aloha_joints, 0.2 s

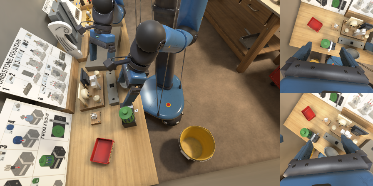R joints -37 -4 134 -20 -105 -149, 416 -56 1092, 50 -3 -87, -7 -100 0, 94. L joints -2 5 125 20 -106 148, 497 130 1100, 36 -34 -87, -69 -73 0, 94. Torso joints 813. Base. Camera 673 367 1518, -39 -37 -84, -52 84 -13
[-0.027, 0.088, 2.178, 0.352, -1.845, 2.584, 1.00, -0.640, -0.074, 2.332, -0.342, -1.827, -2.597, 1.00, 0.813, 0.000, 0.000, 0.000]

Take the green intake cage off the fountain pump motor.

[-0.028, 0.094, 2.182, 0.353, -1.854, 2.588, 1.00, -0.638, -0.068, 2.337, -0.341, -1.837, -2.602, 1.00, 0.801, 0.000, 0.000, 0.000]
